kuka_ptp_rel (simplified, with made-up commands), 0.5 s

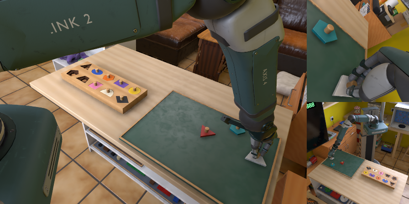R joints 81 70 80 -8 -17, 167 -646 37, -17 -7 -98, 39 -92 0, 10, tips 15 33 125, 24 56 126, 6 58 126. Torso joints 729. Base. Camera -133 -208 559, 74 -18 -64, -20 -98 5

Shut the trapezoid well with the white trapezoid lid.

PTP_REL {A1 1.08, A2 0.12, A3 -0.11, A4 0.60, A5 18.76}
GRIP(0.0)
